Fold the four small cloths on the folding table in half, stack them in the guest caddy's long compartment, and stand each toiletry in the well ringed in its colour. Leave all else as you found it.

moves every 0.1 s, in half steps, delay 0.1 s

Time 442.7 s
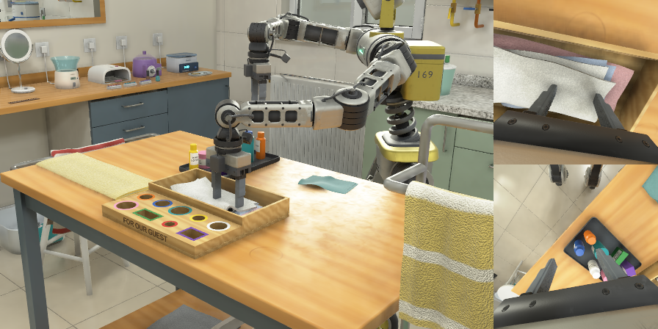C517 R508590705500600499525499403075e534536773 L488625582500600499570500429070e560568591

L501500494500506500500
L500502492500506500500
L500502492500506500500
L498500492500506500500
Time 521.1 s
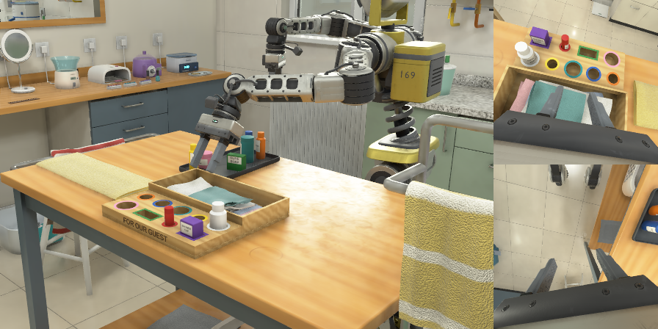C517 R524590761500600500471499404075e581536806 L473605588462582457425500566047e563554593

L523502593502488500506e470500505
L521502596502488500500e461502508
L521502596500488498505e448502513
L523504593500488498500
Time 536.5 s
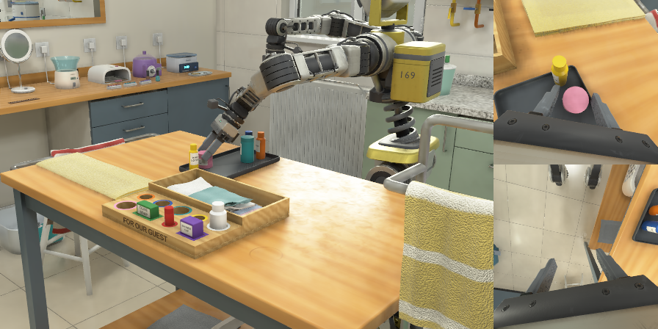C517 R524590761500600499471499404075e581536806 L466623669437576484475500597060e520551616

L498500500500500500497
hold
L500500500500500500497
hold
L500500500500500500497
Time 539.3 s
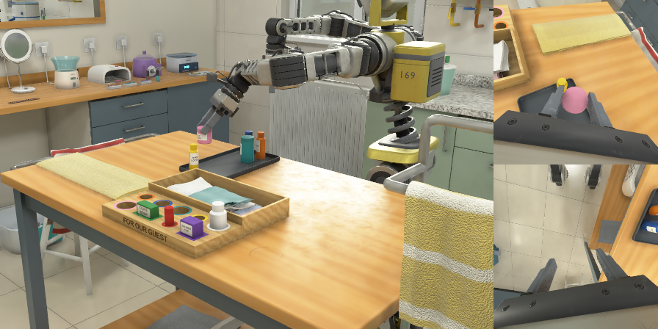C517 R524590761500600499471499404075e581536806 L465601668437576483474500596044e525549610

L471486433500490500500
L468496428498492500500
L469502425498492500500
L469502423500490500500
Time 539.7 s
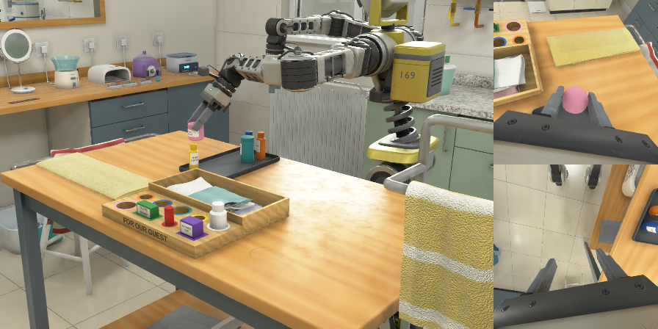C517 R524590761500600499471499404075e581536806 L459597654439576478467500594044e532550605

L469502423500490500500
L469502423500490500500e520506491
L468502421500490500500e518510491
L468502421500490500500
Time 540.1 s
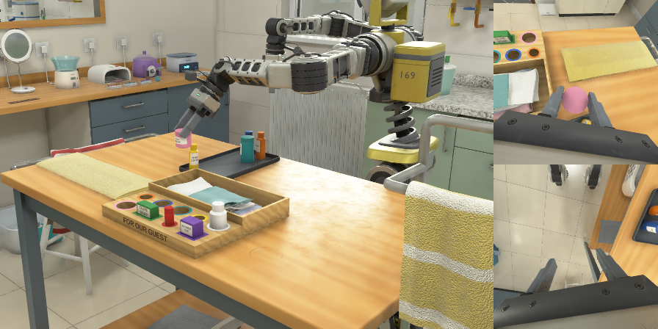C517 R524590761500600499471499404075e581536806 L452598637441576474460500592044e537550602

L467502422498492500500
L467502422499492502500
L469500423500490502500
L469500423500490500500
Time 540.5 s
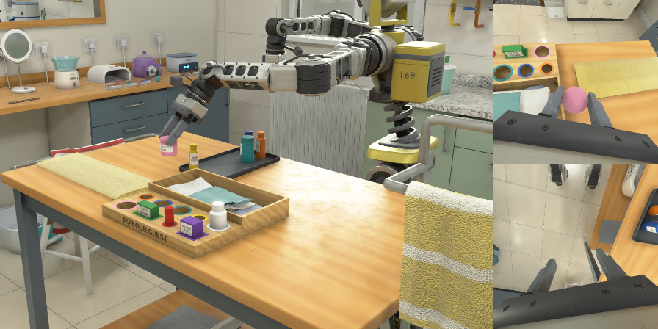C517 R524590761500600499471499404075e581536806 L444599619443576470454500589044e539551601

L469502425500492500500
L469502425500490500500
L469500425498490500500
L470500427498492500500
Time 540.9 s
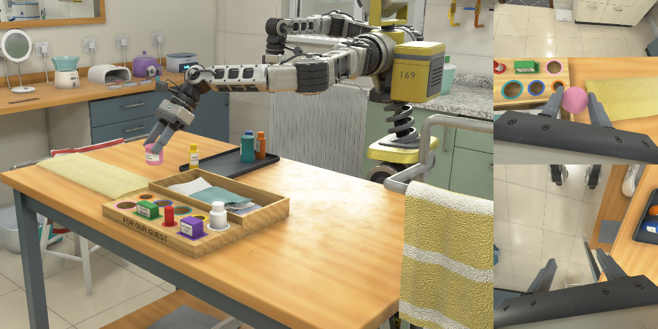C517 R524590761500600499471499404075e581536806 L437599602445577466447500585044e537550602

L472502429500492500500
L473502430500490500500
L471506433
L473512439
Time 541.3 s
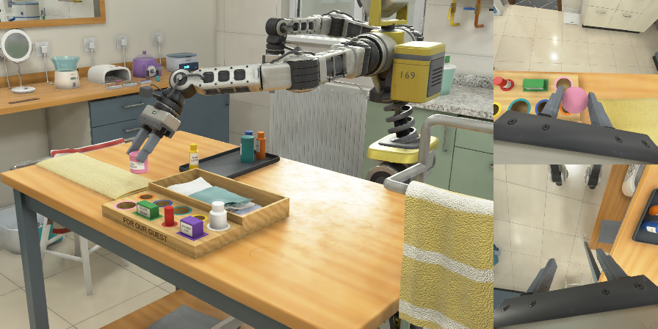C517 R524590761500600500471499404075e581536806 L431599585448577462441501581044e531549606

L479528449
L485544465
L491554482
L497556495
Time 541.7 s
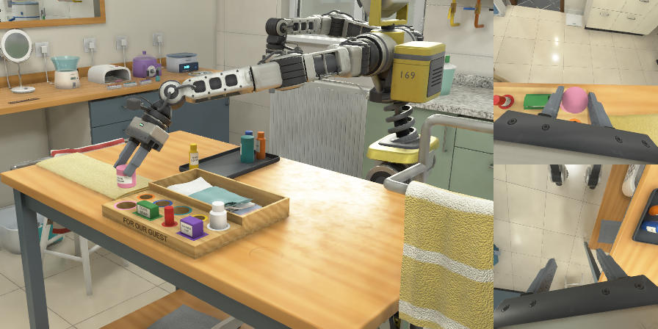C517 R524590761500600500471499404075e581536806 L426606574448576461441501581044e523550612

L500540500
L500520500
hold
hold
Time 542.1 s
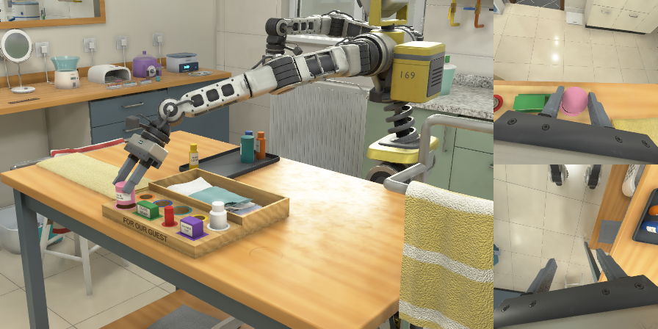C517 R524590761500600499471499404075e581536806 L425614573448576461441501581044e520553615

L502500501
hold
L500500500
hold
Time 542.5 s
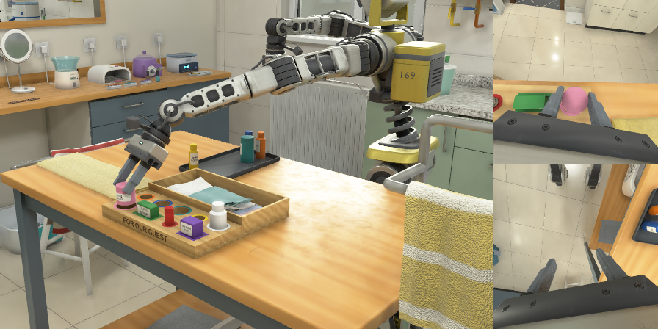C517 R524590761500600499471499404075e581536806 L426615574448576461441501581044e520553615

hold
hold
L500502500
L498506500
L498506500
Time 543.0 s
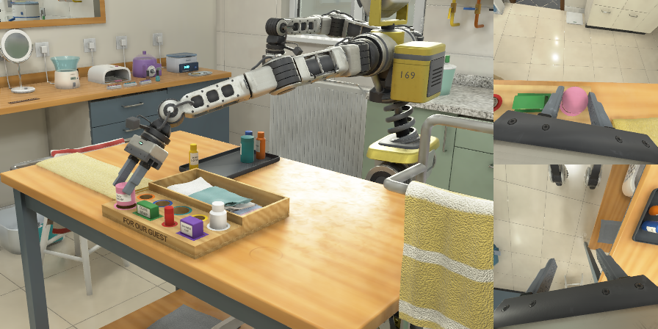C517 R524590761500600499471499404075e581536806 L425615574448576461441501581044e520553615

L500504500
L500502500
hold
hold
hold
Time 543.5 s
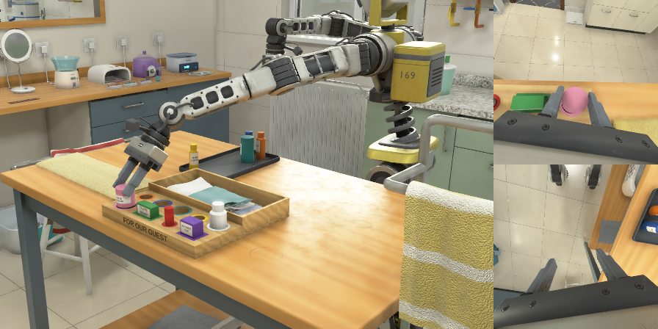C517 R524590761500600499471499404075e581536806 L425616573448576461441501581044e520553616

L500500500
L500502502
L500506502
L500508500
L500508500
L500506498
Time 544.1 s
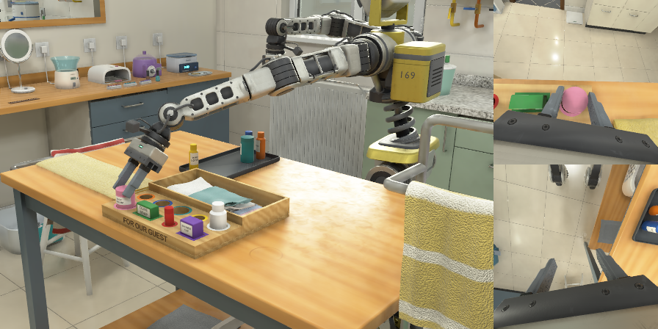C517 R524590761500600499471499404075e581536806 L425617574448576461441501581044e519554616

hold
L500500500
hold
hold
L500504500
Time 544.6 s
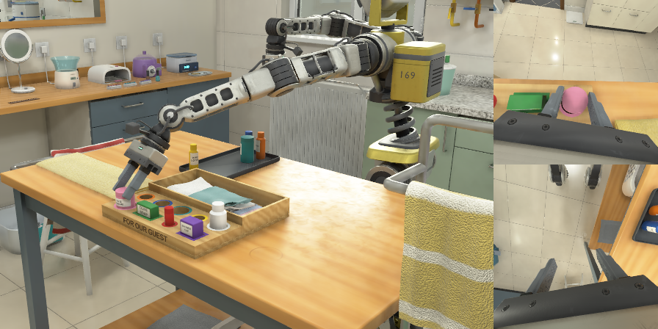C517 R524590761500600499471499404075e581536806 L425618574448576461441501581044e519554617

L500510500
L500512502
L500510500
L500510500
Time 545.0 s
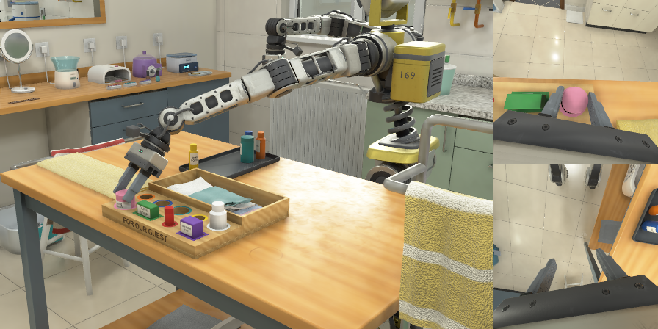C517 R524590761500600499471499404075e581536806 L425620574448576461441501581044e518555617

L500510500
L500506500
L500504500
hold
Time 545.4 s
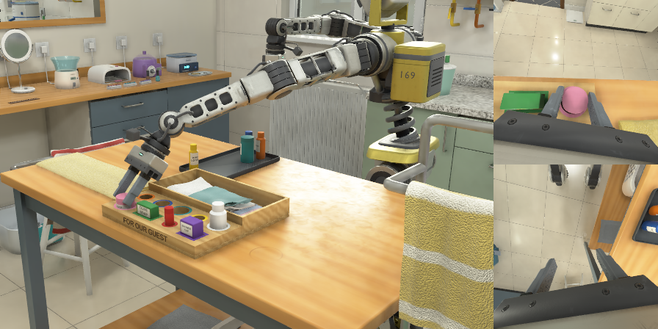C517 R524590761500600499471499404075e581536806 L425622574448576461441501581044e518556618

hold
hold
L500504500500500500511
hold
hold
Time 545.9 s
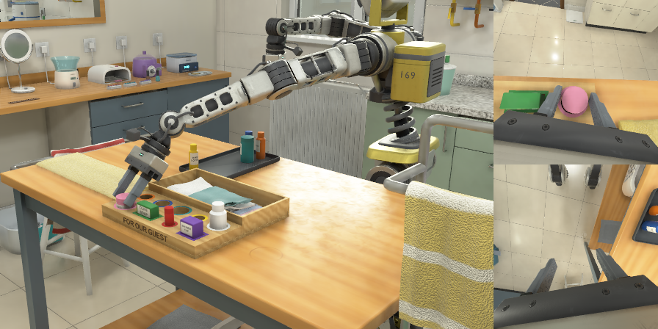C517 R524590761500600499471499404075e581536806 L425622574448576461441500581055e518556618

hold
L500498500
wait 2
L502488501
L505474503
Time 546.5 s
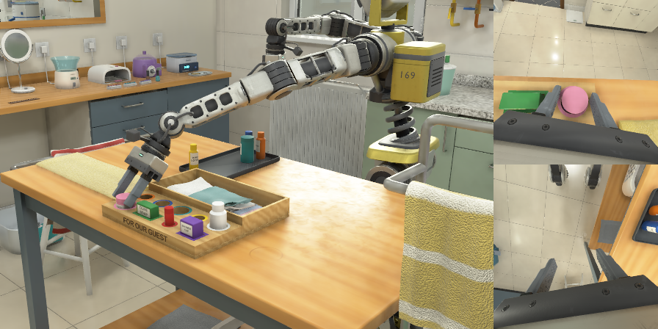C517 R524590761500600499471499404075e581536806 L425622574448576461441501581055e518556618

L515456509
L523444517
L533438525
L539440534
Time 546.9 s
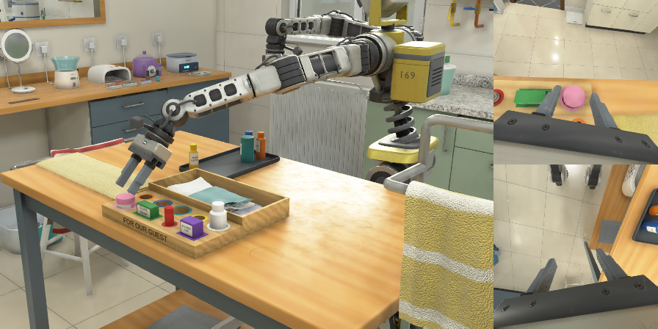C517 R524590761500600499471499404075e581536806 L428613576448576461441501581055e525551611

L541454550502500500500
L539472567503500497497
L534488582504502493500
L531500591506502490497
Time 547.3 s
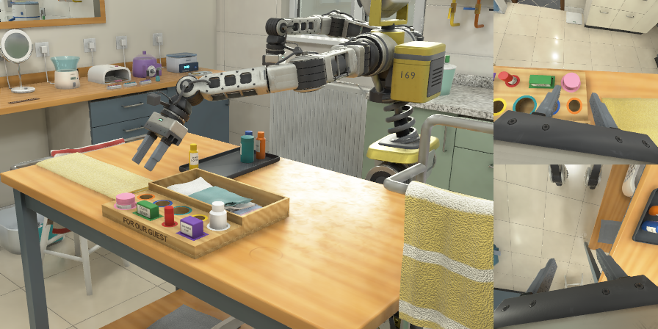C517 R524590761500600499471499404075e581536806 L437603587448577462441500581052e536549602

L528506596507504488500
L526506599509504487497
L528506598509504487500
L528506598507502488500
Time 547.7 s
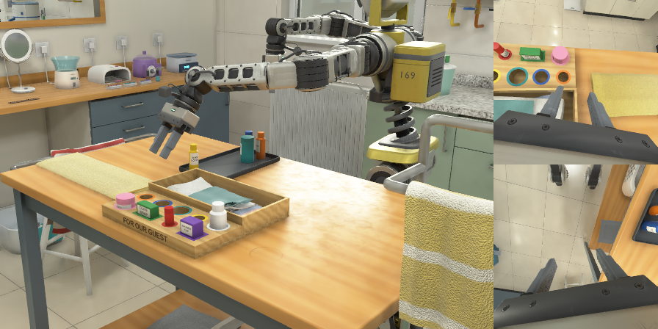C517 R524590761500600500471499404075e581536806 L444603607453582467443500582046e537549602

L528506598508502490500
L528506598508504490497
L527504594507504488500
L527504592507504488500
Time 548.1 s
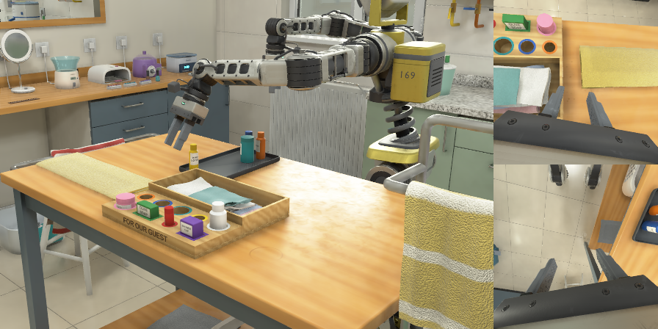C517 R524590761500600500471499404075e581536806 L450604629459587473444500583043e532549605

L526506590508502490500
L525510586506502492500
L520526573503502495500
L514546558e471502524
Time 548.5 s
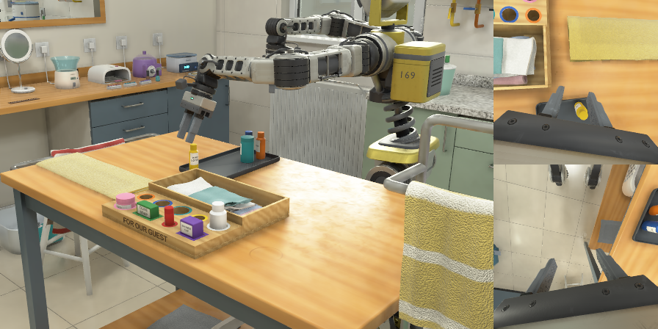C517 R524590761500600500471499404075e581536806 L456605649466591478446500584043e525549610

L508560533e480502517
L502564510e488506509
L500550500502500500500e493508506
L500528500e497504503
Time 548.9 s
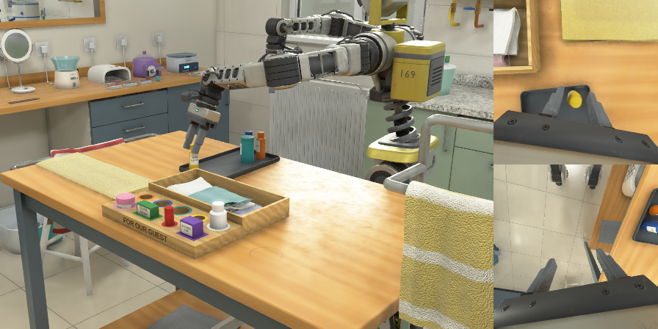C517 R524590761500600500471499404075e581536806 L458617657467592478446500584043e521550614

L500514500e499502502
L500508500e498500500
hold
hold
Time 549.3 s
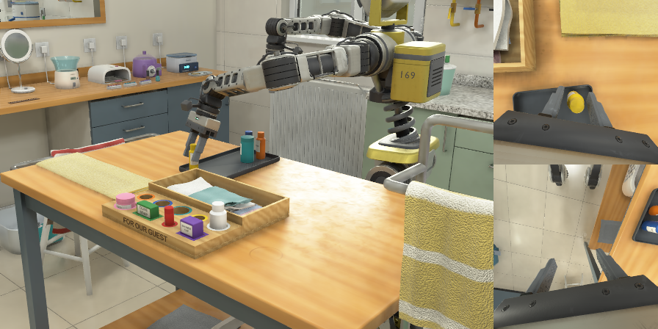C517 R524590761500600499471499404075e581536806 L458622657467592479446500584043e520551615

hold
L500498500500500500497
hold
L500500500500500500497
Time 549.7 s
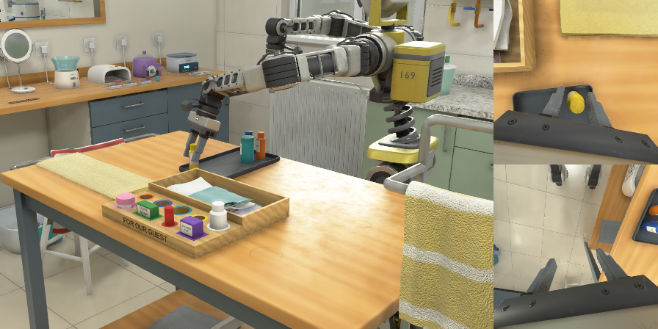C517 R524590761500600499471499404075e581536806 L458621657467592479446500584040e520551615

hold
L500500500500500500497
hold
L500500500500500500497
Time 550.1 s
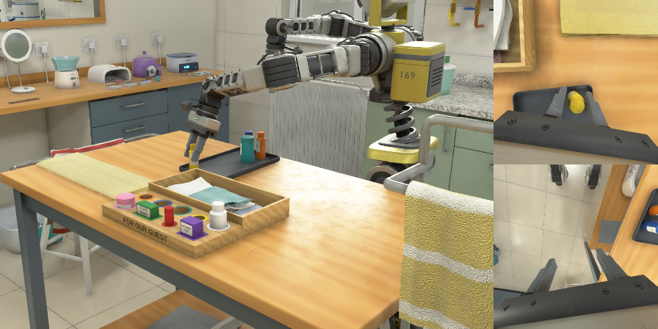C517 R524590761500600499471499404075e581536806 L458621657467592479446500584034e520551615

hold
L500500500500500500497
hold
L500500500500500500497
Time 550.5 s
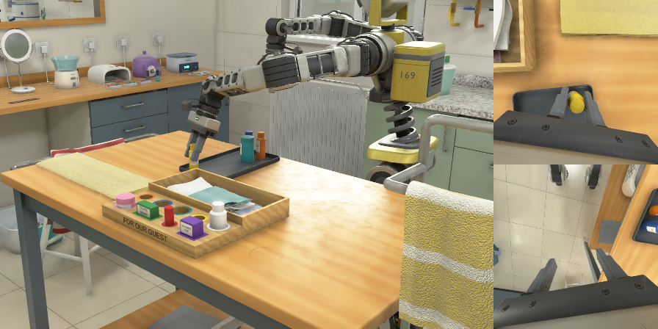C517 R524590761500600499471499404075e581536806 L458621657467592479446500584028e520551615

hold
L500500500500500500497
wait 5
L500496500
L500488500
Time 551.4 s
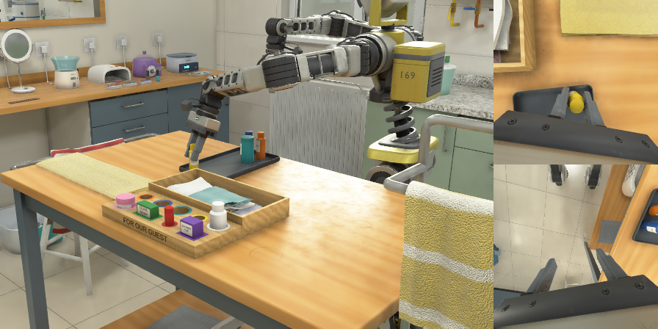C517 R524590761500600499471499404075e581536806 L458621657467592479446500584026e520551615

L500468500
L500446498
L501436496
L503436487
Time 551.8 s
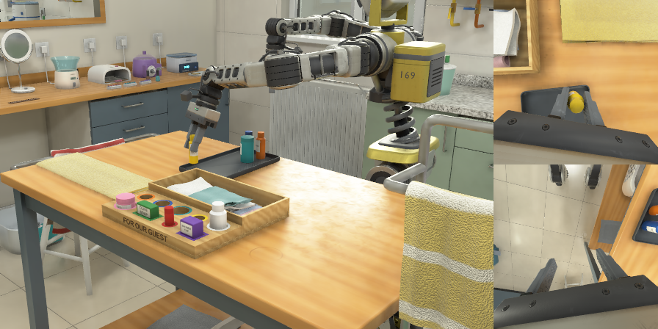C517 R524590761500600499471499404075e581536806 L458613657466592479447500585026e521550614

L506450464500496500500
L507466443500494500500
L509484428500494500500
L510496421500494500500
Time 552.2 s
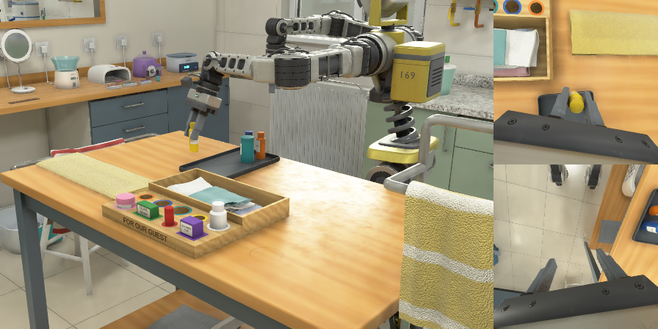C517 R524590761500600499471499404075e581536806 L459603648467592478444499583026e527549609

L511502417500494500500
L511502417498492500500
L511502417498492500500e544504477
L510502415500494500500e544506479
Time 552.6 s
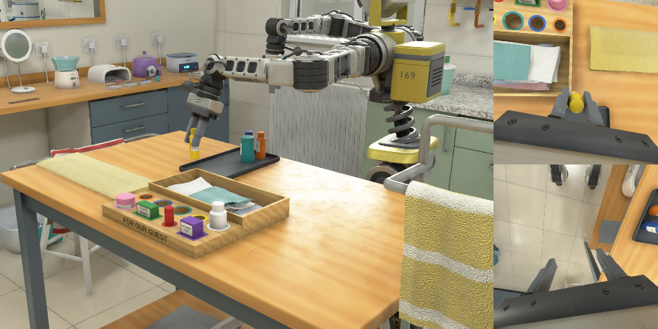C517 R524590761500600499471499404075e581536806 L462603629468592476440500580026e537549602

L512502413500494500500e543508483
L512500413500492500500
L512502413500492500500
L512502413500494500500
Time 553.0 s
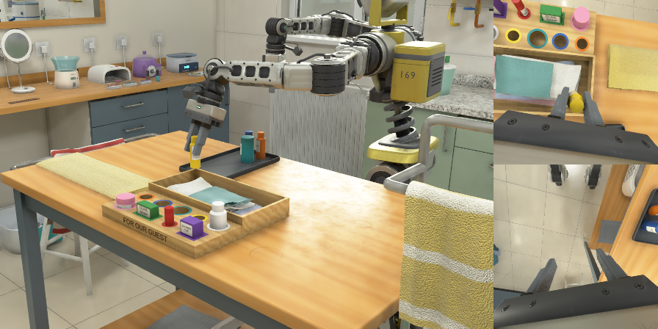C517 R524590761500600499471499404075e581536806 L464603610470592475435499576026e547550597

L510500413500494500500
L510500415500492500500
L511502417500492500500e519506495
L511500417498494500500e517508496
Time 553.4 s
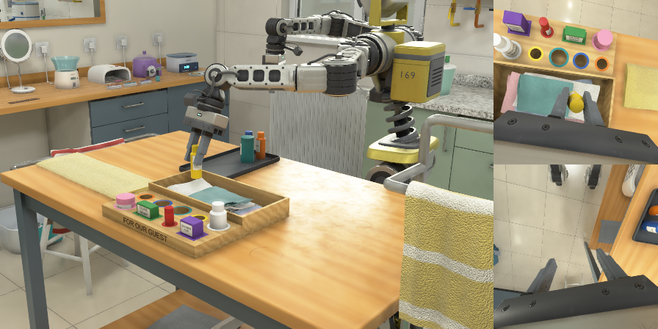C517 R524590761500600499471499404075e581536806 L466604590471592474432499573026e553550595

L511500417498492500500e510504498
L511500419500492500500e506502499
L510502423e502502500
L511502425500496500500e498502500
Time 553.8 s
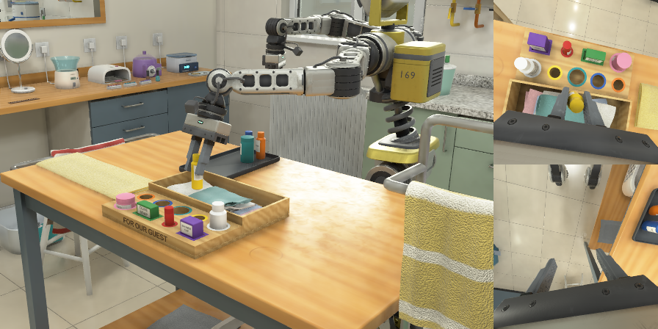C517 R524590761500600499471499404075e581536806 L469604572473592472428499569026e556551594

L508506430e492502502
L507512435
L505528453
L504542474498500500500
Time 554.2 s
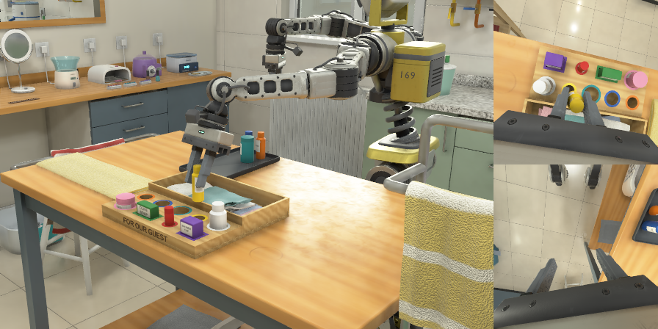C517 R524590761500600499471499404075e581536806 L471606557473592472427499568026e554552595

L502536489
L500520498
L499508502
hold
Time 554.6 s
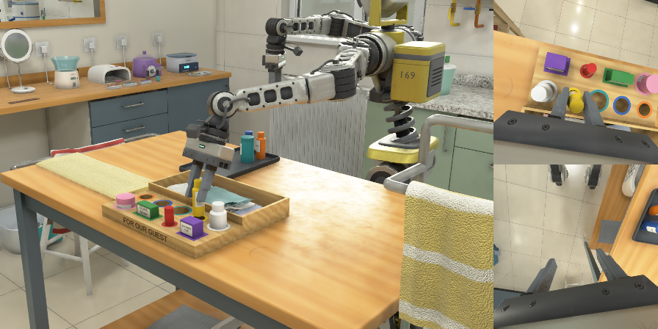C517 R524590761500600499471499404075e581536806 L471613555473592471427500568026e553553595

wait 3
L502502500
L502506500
L500506500
L500504500
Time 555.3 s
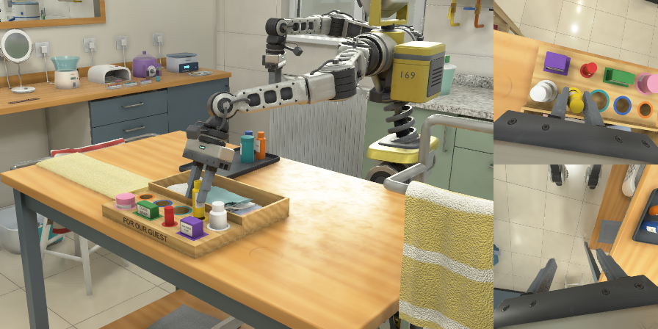C517 R524590761500600499471499404075e581536806 L471614555473592471427500568026e553553595

L500502500
hold
hold
L498502500
L498504500
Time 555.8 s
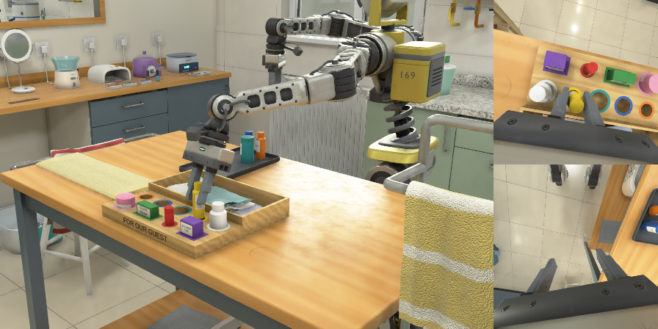C517 R524590761500600499471499404075e581536806 L471614555473592471427500568026e553553595

L500504500
L500506500
L500508500
L500508500
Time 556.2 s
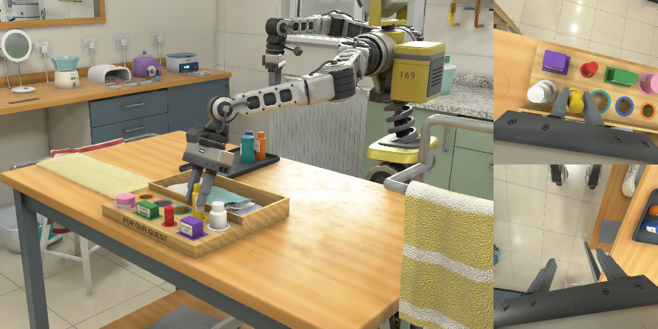C517 R524590761500600499471499404075e581536806 L471616555473592471427500568026e552553595

hold
hold
hold
L500504500
L500508500
